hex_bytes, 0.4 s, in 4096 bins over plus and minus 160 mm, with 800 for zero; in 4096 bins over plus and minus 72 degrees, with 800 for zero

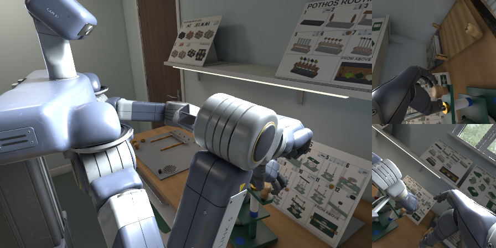R 155 235 387, 23 90 37, 63 -43 65, 96, tips 15 -12 123, 24 105 124, 7 106 126, -10 40 66, -21 39 60. L 200 418 551, 26 86 43, -85 -1 53, 39, tips 15 -21 124, 24 -74 125, 6 -74 125, -10 -40 64, -22 -40 58. Base. Camera 675, -2 37 93, 100 6 0

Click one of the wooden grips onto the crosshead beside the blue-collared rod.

8008008008008008000038008008008008008008008008008008008008008008007E57FD7F07FE8B97E4A007FB81A7FE8007FD80080080480A800802805804808808800800800
